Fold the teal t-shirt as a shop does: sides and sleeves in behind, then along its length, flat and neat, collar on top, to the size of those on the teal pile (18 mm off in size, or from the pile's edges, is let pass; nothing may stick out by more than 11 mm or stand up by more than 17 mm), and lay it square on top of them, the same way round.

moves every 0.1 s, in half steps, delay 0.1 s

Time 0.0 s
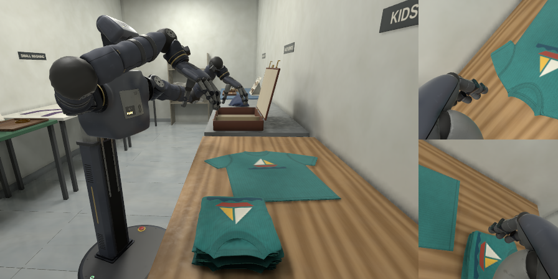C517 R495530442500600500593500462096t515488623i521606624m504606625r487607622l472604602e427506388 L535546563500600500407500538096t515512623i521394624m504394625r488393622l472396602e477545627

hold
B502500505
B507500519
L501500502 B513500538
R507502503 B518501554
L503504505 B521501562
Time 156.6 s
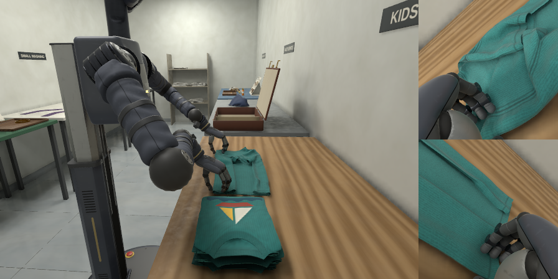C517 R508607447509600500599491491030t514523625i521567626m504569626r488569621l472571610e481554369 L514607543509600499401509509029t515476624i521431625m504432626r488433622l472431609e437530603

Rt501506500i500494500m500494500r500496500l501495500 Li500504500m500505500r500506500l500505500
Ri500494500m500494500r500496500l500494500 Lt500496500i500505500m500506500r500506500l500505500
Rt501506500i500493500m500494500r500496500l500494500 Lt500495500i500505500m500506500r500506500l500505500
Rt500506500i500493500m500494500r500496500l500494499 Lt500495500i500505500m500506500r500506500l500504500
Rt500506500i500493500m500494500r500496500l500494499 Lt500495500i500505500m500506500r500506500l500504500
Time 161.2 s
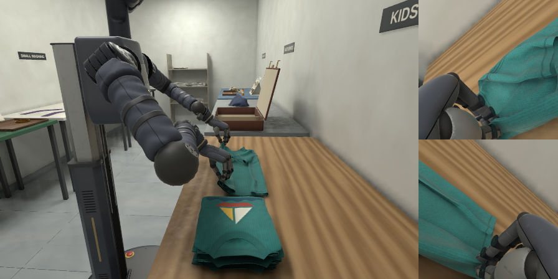C517 R514595446515599499598485491000t515538624i522551626m505551626r488547622l473549609e484549367 L521595545515599498402515509000t515463626i521448626m507449627r488453622l472451609e437526605

R508480498 L511480503501500497500
R506484499 L508486502
R503492498 L505492501499500498500
hold
R500500500
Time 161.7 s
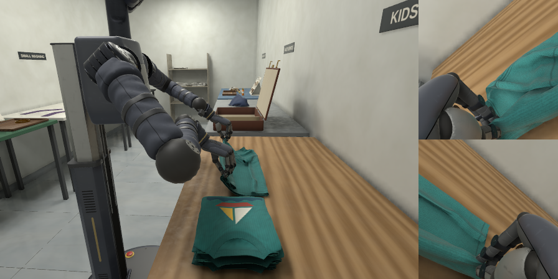C517 R516591445517599499598483491000t515538624i522551626m505552626r488547622l473549609e485548367 L523591545517599498402517509000t515463626i521448626m507449627r488453622l472451609e438524605

hold
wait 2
R504488500501500497500 L507488500
R512476500500500496500 L514476501501500497500
R517468497500500496500 L519470500500500496500
R520466497500500496500 L521468499500500496500
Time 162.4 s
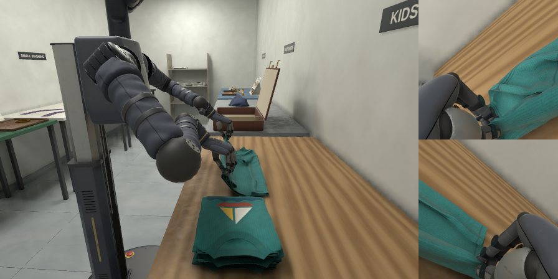C517 R518587445519598498598481491000t515538624i522551626m505552626r488547622l473549609e487547367 L525587545518598498402519509000t515463626i521448626m507449627r488453622l472451609e438524605

R521464496500500496500e516480500 L523464500500500496500
R522460498499500494500 L525460499499500494500e513486502
R524456497499500494500 L526458501499500494500
R524454497499500494500 L529456501499500494500
R526454496500500493500 L531454500500500493500
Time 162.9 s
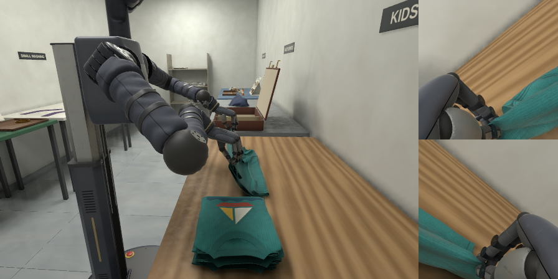C517 R523578444523597498597477491000t515538624i522551626m505552626r488547622l473549609e490543367 L531578545523597497403523509000t515463626i521448626m507449627r488453622l472451609e441521606

R528452497500500493500 L532452499500500493500
R530448496500500493500 L532450499500500493500
R530446496499500491500e519472500 L532446499499500491500
R530444496498500489500e519470500 L531444497499500491500
R530442496499500491500e517472501 L531444497499500491500
